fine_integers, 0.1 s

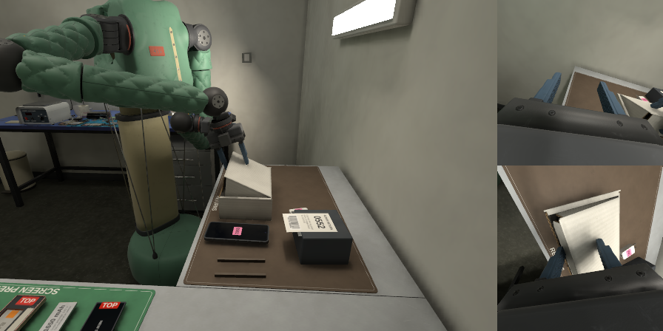R 736 -163 934, 25 19 -95, 76 57 32, 59. L 556 10 990, 75 65 -10, 66 -75 5, 69. Base. Camera 1308 -764 1263, -60 70 -38, 76 65 0
73612,-16290,93362,13242,26557,4305,5900,55602,965,99048,-19021,-7684,-17583,6949,0,0,0

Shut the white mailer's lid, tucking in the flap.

72789,-17044,92083,13100,26282,4986,8763,55738,927,99081,-18951,-7704,-17583,6949,-5,10,7
